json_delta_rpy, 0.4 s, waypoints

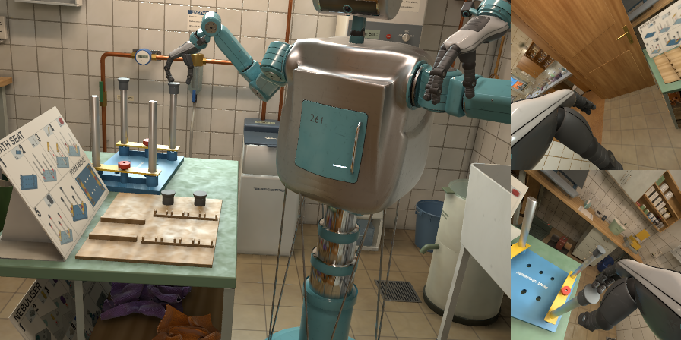R 62 -658 316, -1 0 -100, 37 -93 0, 49, tips 15 14 125, 21 79 125, 4 79 125. L 355 360 474, 1 0 -100, -97 26 -1, 96, tips 15 12 123, 21 -106 124, 4 -106 125. Base. Camera 1266 641 610, -75 -58 -33, -63 77 8

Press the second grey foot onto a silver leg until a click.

{"right": {"position": {"x": 7.9, "y": -19.4, "z": -5.6}, "rotation": {"roll": 0.4, "pitch": 0.3, "yaw": 0.0}, "thumb": {"thumb_x": -0.4, "thumb_y": 0.7, "thumb_z": 0.0}, "index": {"index_x": -0.1, "index_y": 0.3, "index_z": 0.0}, "middle": {"middle_x": 0.1, "middle_y": -0.2, "middle_z": 0.0}}, "left": {"position": {"x": -0.1, "y": 0.5, "z": 0.1}}}
